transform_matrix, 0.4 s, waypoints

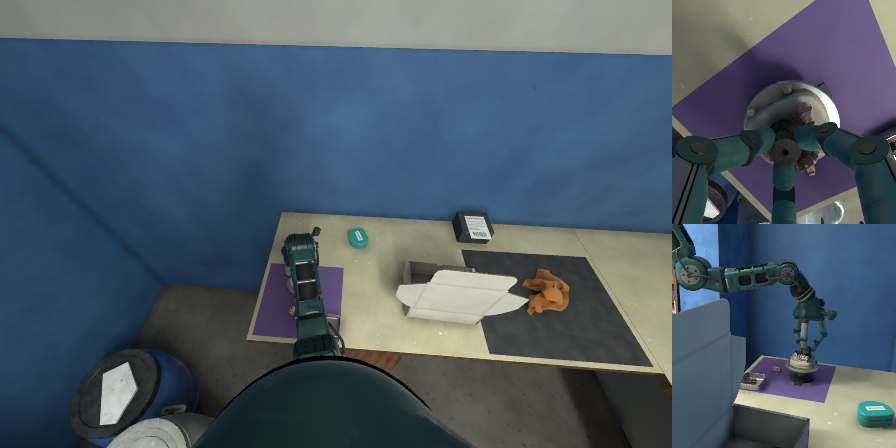R 567 69 956, 1 0 -100, -96 -29 -1, 19, tips 0 -17 152, 16 9 152, -15 9 152. Base. Camera 107 -7 1735, 64 -6 -77, -9 -100 0
matrix: 0.291 -0.957 0.008 0.567 -0.957 -0.291 0.005 0.069 -0.002 -0.009 -1.000 0.956; gripper: 0.019; thumb: 0.000 -0.017 0.152; index: 0.016 0.009 0.152; middle: -0.015 0.009 0.152
base: 0.000 0.000 0.000

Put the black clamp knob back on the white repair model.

matrix: 0.291 -0.957 0.007 0.566 -0.957 -0.291 -0.002 0.068 0.004 -0.006 -1.000 0.956; gripper: 0.018; thumb: 0.000 -0.018 0.152; index: 0.017 0.009 0.152; middle: -0.016 0.009 0.152
